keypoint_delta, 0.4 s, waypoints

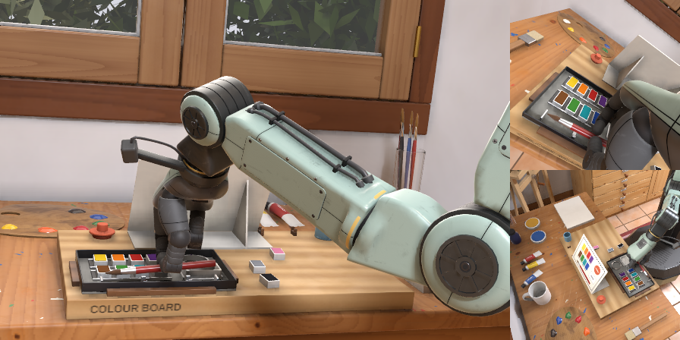R -89 345 967, -3 100 -8, -23 7 97, 0, tips 23 43 128, 25 66 130, 8 54 78, -14 51 69. Base. Camera 397, 2 20 98, 100 -9 0

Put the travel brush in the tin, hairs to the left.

R507506502485498492483498501t501502499i501497498m500500500r500500500 B500500500
